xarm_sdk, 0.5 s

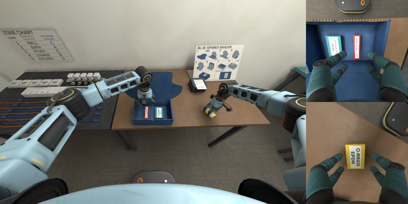R 534 -412 859, -1 0 -100, -47 88 0, 65, tips 19 -41 131, 19 41 131, -19 42 131, -19 -41 131. L 530 46 946, 0 1 -100, 1 100 1, 45, tips 19 30 131, 19 -31 131, -19 -31 131, -19 31 131. Base. Head 0 52. Camera 131 -2 1470, 62 0 -79, 0 -100 0
right.set_servo_cartesian([534.0, -411.5, 859.0, 179.8, -0.4, -151.7])
right.set_gripper_position(497)
right.move_thumb(18.6, -40.7, 131.0)
right.move_index(18.6, 40.8, 131.2)
right.move_middle(-18.6, 41.6, 131.3)
right.move_ring(-18.6, -40.9, 131.1)
left.set_servo_cartesian([529.6, 46.5, 946.1, 179.7, -0.3, 179.5])
left.set_gripper_position(342)
left.move_thumb(18.8, 30.5, 130.9)
left.move_index(18.6, -30.7, 130.8)
left.move_middle(-18.6, -30.5, 131.2)
left.move_ring(-18.6, 30.6, 131.3)
base.move(0.0, 0.0, 0.0)
head.move(0.1, 51.7)

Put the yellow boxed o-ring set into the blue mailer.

right.set_servo_cartesian([533.5, -411.5, 839.7, 180.0, 0.0, -151.7])
right.set_gripper_position(518)
right.move_thumb(18.6, -41.5, 131.0)
right.move_index(18.6, 42.2, 131.1)
right.move_middle(-18.6, 41.8, 131.3)
right.move_ring(-18.6, -41.8, 131.1)
left.set_servo_cartesian([529.2, 46.6, 946.3, 179.7, -0.3, 179.5])
left.move_index(18.6, -30.9, 130.5)
left.move_middle(-18.6, -31.2, 131.1)
left.move_ring(-18.6, 30.8, 131.3)
